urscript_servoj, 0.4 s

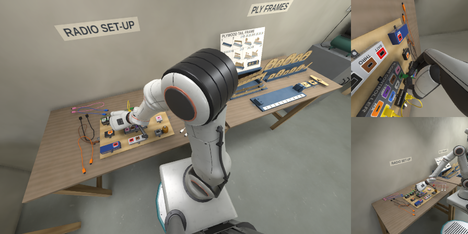R joints -35 12 134 -36 -27 -21, 512 362 61, 67 7 -74, -10 99 0, 0, tips 24 52 155, 26 79 157, 9 62 95, -14 58 84, -30 57 76. Torso joints 508. Base. Camera 11 139 715, 57 -15 -81, -25 -97 0
servoj([-0.6022, 0.2072, 2.3326, -0.6295, -0.4727, -0.3664])
rq_move(255)
set_thumb([0.024, 0.052, 0.155])
set_index([0.026, 0.079, 0.157])
set_middle([0.009, 0.062, 0.095])
set_ring([-0.014, 0.058, 0.084])
set_little([-0.030, 0.057, 0.076])
set_torso([0.508])
set_base([0.000, 0.000, 0.0000])

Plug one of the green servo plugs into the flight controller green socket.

servoj([-0.6013, 0.2453, 2.3356, -0.5688, -0.5024, -0.4172])
set_thumb([0.028, 0.076, 0.141])
set_index([0.031, 0.056, 0.142])
set_middle([0.009, 0.063, 0.090])
set_ring([-0.015, 0.059, 0.081])
set_little([-0.030, 0.059, 0.072])
set_base([0.000, 0.000, 0.0001])
